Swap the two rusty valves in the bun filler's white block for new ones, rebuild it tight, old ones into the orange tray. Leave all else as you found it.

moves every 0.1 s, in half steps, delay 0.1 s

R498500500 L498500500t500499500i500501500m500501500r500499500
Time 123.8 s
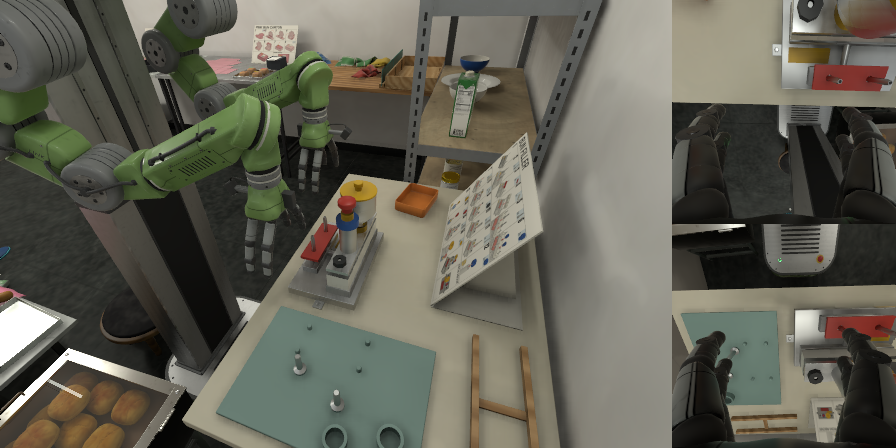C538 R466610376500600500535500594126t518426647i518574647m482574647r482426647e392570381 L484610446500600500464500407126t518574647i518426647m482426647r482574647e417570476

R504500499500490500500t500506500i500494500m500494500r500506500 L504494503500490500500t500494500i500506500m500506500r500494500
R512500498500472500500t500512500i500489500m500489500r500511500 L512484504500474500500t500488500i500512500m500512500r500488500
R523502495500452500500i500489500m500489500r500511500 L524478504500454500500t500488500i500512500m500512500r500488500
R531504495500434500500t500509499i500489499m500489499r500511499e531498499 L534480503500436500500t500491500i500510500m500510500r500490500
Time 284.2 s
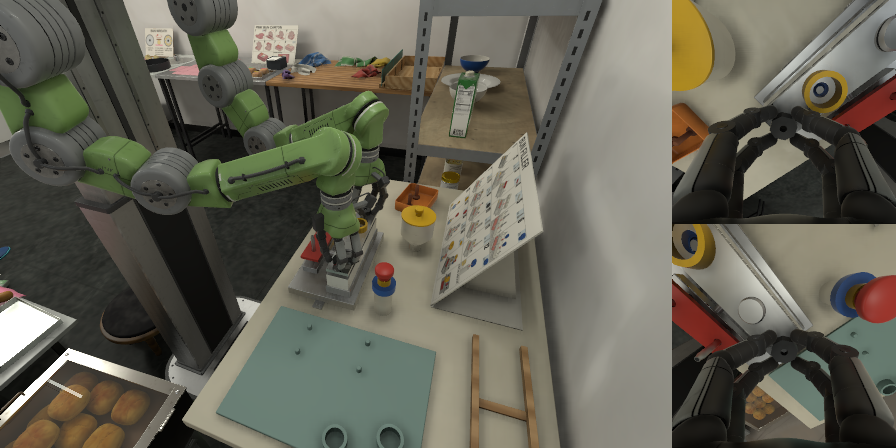C538 R496626381500600500552500415013t518486647i518514647m482515647r482486647e420573381 L513627427499600500410500457013t518514647i518486646m482485647r482514647e449590460

Rt500505500i500499500m500495500r500505500 Lt500497500i500505500m500505500r500494500
Rt500505500i500500499m500494500r500500499 Lt500500499i500501500m500499500r500494500
Rt500506500m500494500 Lt500497499i500502499m500503499r500498499
Rt500506499m500493499r500499499 Lt500492497i500509496m500510496r500492496
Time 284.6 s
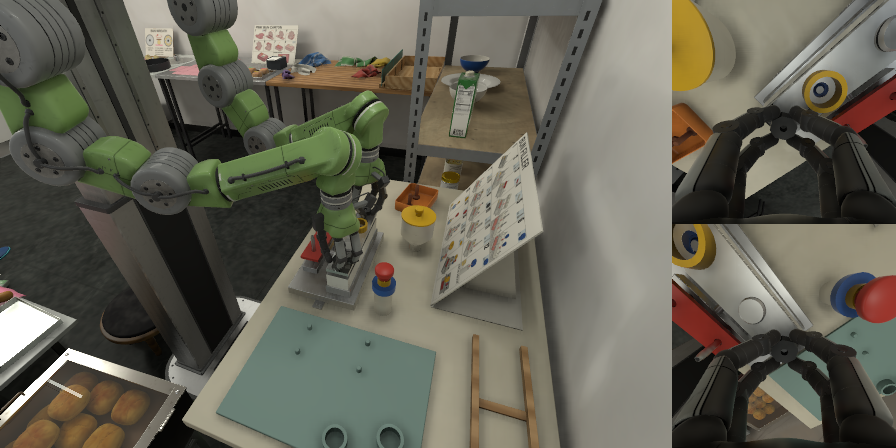C538 R496626381500600500552500415009t518490647i518514647m482511648r482487647e420573381 L513627427500600500410500457010t518514647i518487647m482486647r482510648e449590460

Rt500504498i500494498m500494497r500505499 Lt500487495i500517492m500518492r500486492
Rt500508496i500487495m500487494r500513496 Lt500485493i500521490m500521490r500481490
Rt500514493i500479491m500480490r500520492
Rt499515493i500479491m500479489r500520491
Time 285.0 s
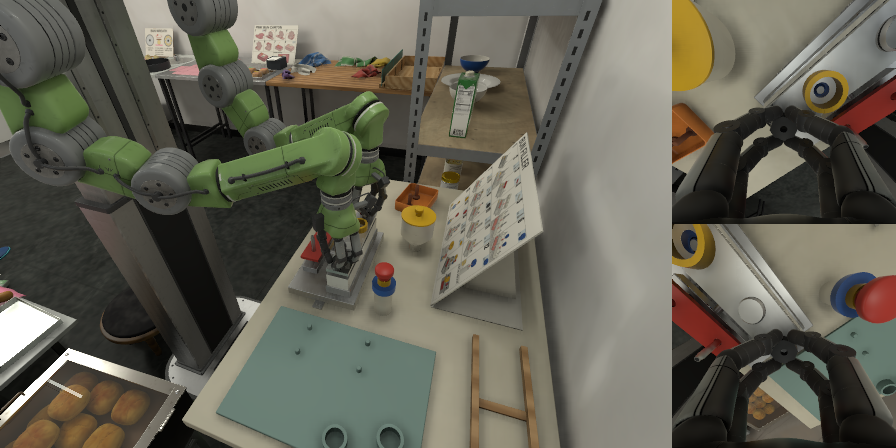C538 R496626381500600500552500415003t519492647i518511646m482508647r482490646e420573381 L513627427499600500410500457001t519507645i518491645m482492645r482507645e449590460

Rt499510496i500487495m500486493r500512495
Rm500486493
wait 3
R498498502500524498500 L496496499500524498500
R498498502500568498500 L496496499500568498500
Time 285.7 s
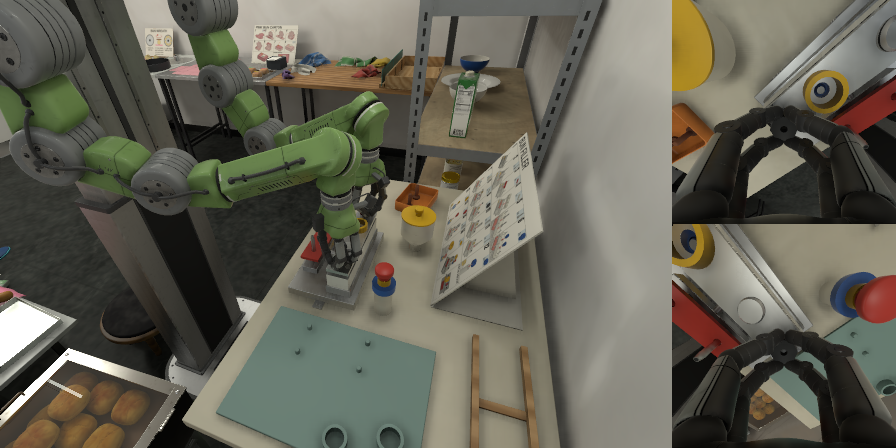C538 R496626381500600500551500414000t520494646i518509646m482507646r482492645e419573381 L513627427500600500409500458000t519507645i518491645m482493645r482507645e449590460

R498498502500600500500t499511495i500485493m500484492r500514494 L498496500500600500500
R498498502500610500500t499512494i500483492m500482491r500516493 L498496500500610502500
R498498500500610500500t499513493i500481491m500480489r500517491 L496496499500610500500
R498498500500610500500 L496496499498610500500
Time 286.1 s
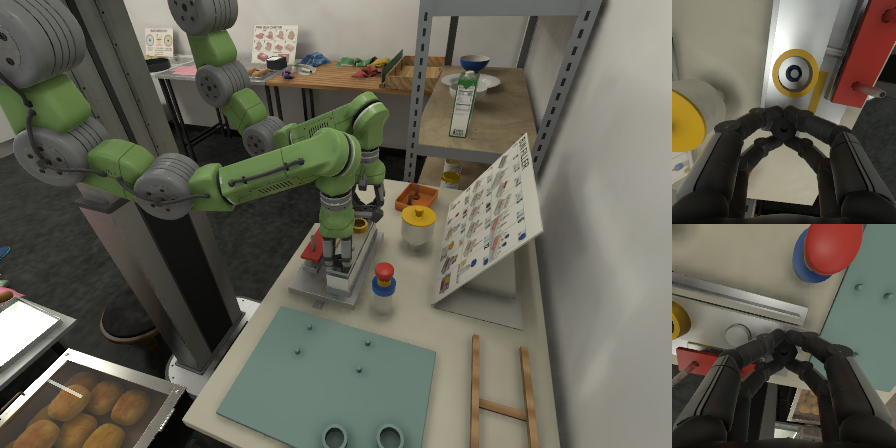C538 R496626381500600500481500402000t520494646i518509646m482507646r482493645e419576381 L513627427500600500404500529000t519507645i518491645m482493645r482507645e448589460

R498498500500610500500 L496496499500610500500
R498498500500610500500m500480490r500517492 L496496499500610500500
R498498500500610500500 L496496499500610500500
R498498500498608500500 L496496499500608500500
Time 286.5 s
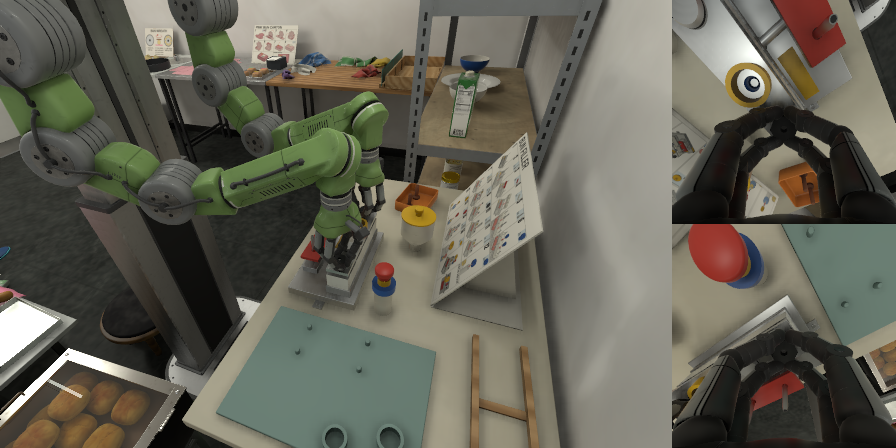C538 R496626381500600500415500448000t520495646i518508646m482507646r482493645e420579381 L514627427500600500457500590000t519507645i518491645m482493645r482507645e448587461

R498498500498608500500 L496496499500608500500
R498496500500610500500 L496496499500610500500
R498496500500610500500 L496496501500610500500
R498498500500610500500 L496496501500610500500
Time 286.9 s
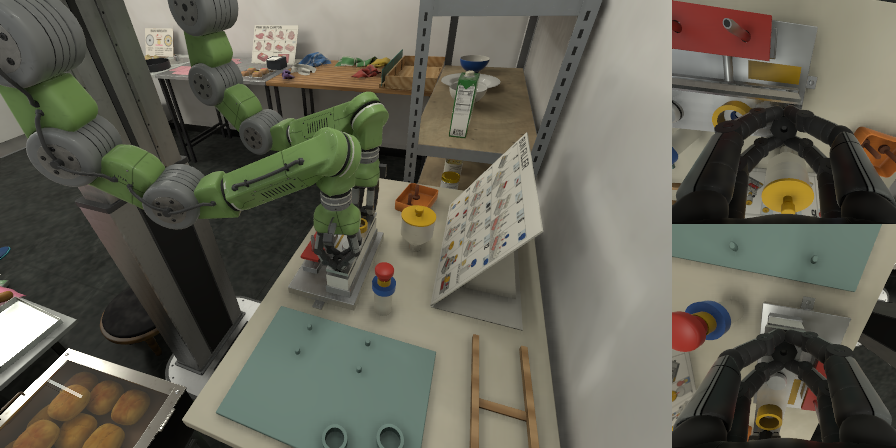C538 R496626381500600500407500536000t520495646i518508646m482506646r482493645e421582381 L514627427500600500546500589000t519507645i518491645m482493645r482507645e447584461

R496498499500610500500 L496496501500610500500
R496496499500608500500 L496496501500608500500
R498498500500608500500 L496496501500608500500
R496498499500610500500 L496496501500610498500
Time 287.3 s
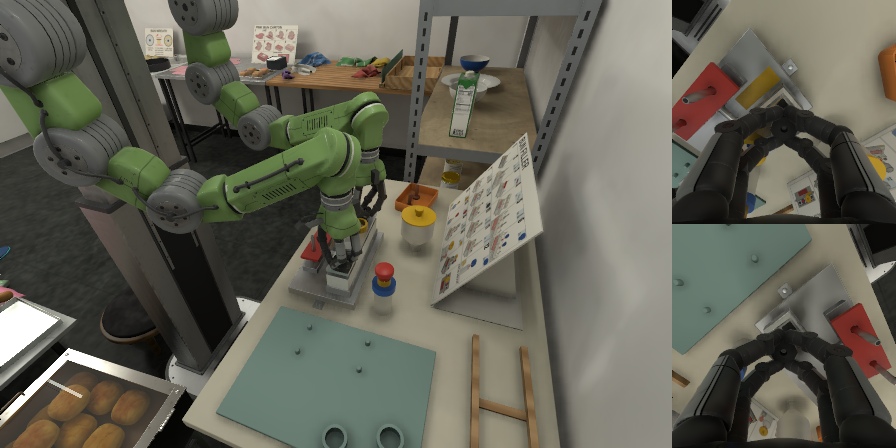C538 R496626381500600500463500593000t520495646i518508646m482506646r482493645e421585381 L513627427500600500596500527000t519507645i518492645m482493645r482507645e446581462

R496496499500610500500 L498496502500610498500
R496496499500610500500 L498496502500608500500
R496496499500610500500 L498494502500608500500
R496496499500610500500 L498496502500610498500
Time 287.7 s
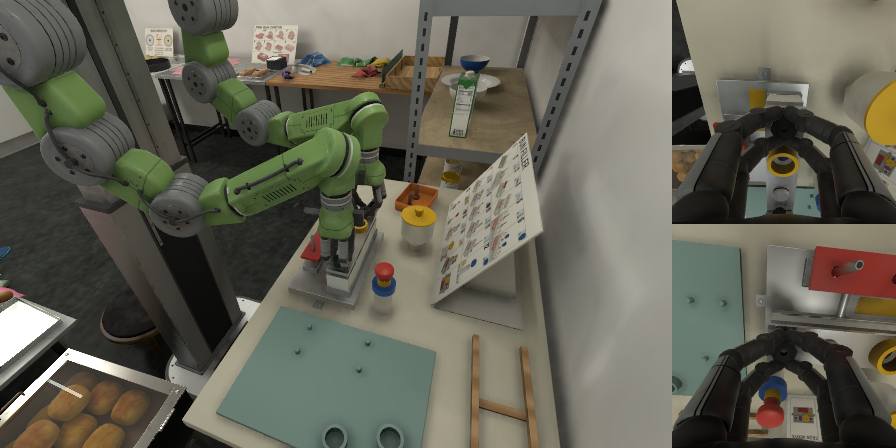C538 R496626381500600500534500594000t520495646i518508646m482506646r482493645e422587381 L513627427499600500590500457000t520507645i518492645m482493645r482507645e446579462

R496496499500608500500 L498496502500610498500
R496496501500608500500 L498494502500610500500
R496496501500610500500 L498494500500610500500
R496496501500610500500 L498496500500608498500
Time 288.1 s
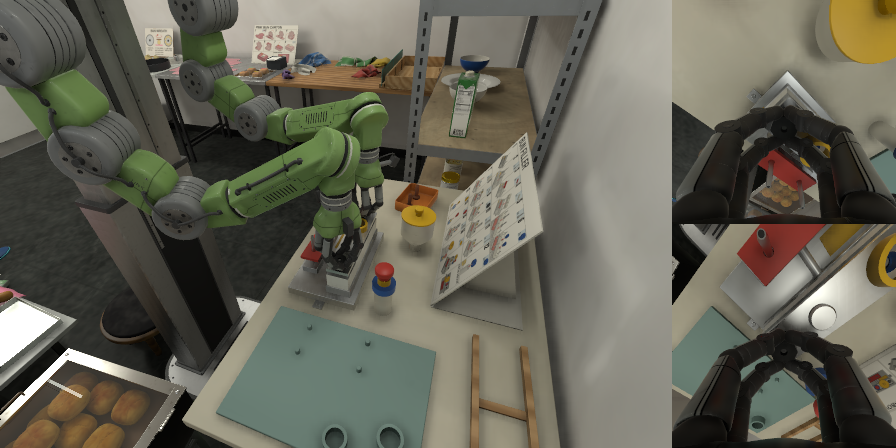C538 R496627381500600500596500529000t520495646i518508646m482506646r482493645e423589381 L513627427499600500519500402000t520507645i518491645m482493645r482507645e445575462

R496496501500610500500 L498494500500608498500
R498496502500608500500 L498494500500610500500
R498496502500608500500 L498494500500610500500
R496496501500610500500 L498494500498610500500
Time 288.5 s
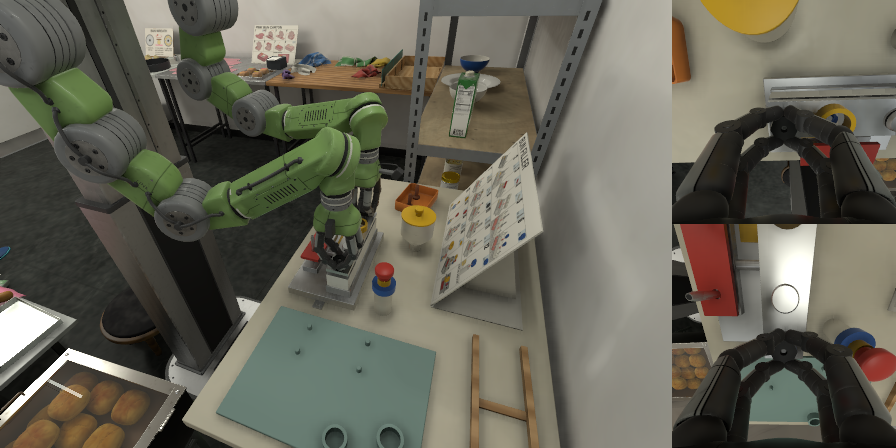C538 R496627381500600500587500450000t520495646i518508646m482506646r482493645e423590381 L513627427500600501441500419000t520507645i518491645m482493645r482507645e445572462

R498496502500586500500e504502501 L496494499498586500500e500460500
R498496502500542498500 L496494499500542500500
Lt499492496i500514493m500512494r500486493
Lt499491496i500517492m500514493r500484492
